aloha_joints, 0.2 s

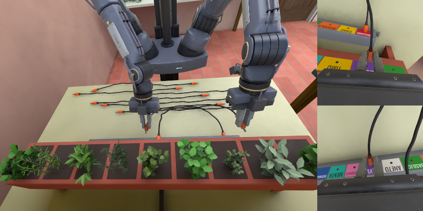R joints -18 46 -4 98 -57 28 66, 568 -103 69, 41 -4 -91, 9 100 0, 14. L joints -10 41 -11 75 -19 49 16, 627 227 165, 29 3 -96, -10 99 0, 14. Torso joints 504. Base. Camera 868 2 583, -61 -9 -78, -1 99 -10
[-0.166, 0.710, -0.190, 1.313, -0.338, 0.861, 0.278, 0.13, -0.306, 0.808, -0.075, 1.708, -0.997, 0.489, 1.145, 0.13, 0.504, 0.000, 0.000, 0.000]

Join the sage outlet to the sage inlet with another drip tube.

[-0.122, 0.736, -0.145, 1.267, -0.327, 0.871, 0.162, 0.00, -0.269, 0.841, -0.074, 1.703, -1.034, 0.419, 1.088, 0.00, 0.504, 0.000, 0.000, 0.000]
